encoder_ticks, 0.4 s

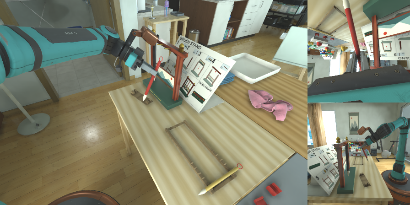R joints -23 -1 107 -59 75 86, 684 64 248, 42 -72 -56, 78 60 -18, 12. Camera 250 -283 571, 58 47 -67, 62 -78 -1
1786,2032,3263,1382,2904,3031,12

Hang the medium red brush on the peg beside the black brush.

1696,2118,3218,1202,2985,3244,0
